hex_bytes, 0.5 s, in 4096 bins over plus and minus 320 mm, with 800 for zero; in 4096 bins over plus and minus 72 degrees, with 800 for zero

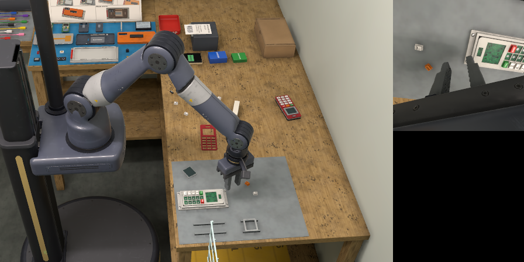R 175 1350 1151, -1 100 1, -85 -1 -53, 30. Base. Camera 1410, 3 70 72, 100 -4 0

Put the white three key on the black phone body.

8BA657894807805B47BB2800800800
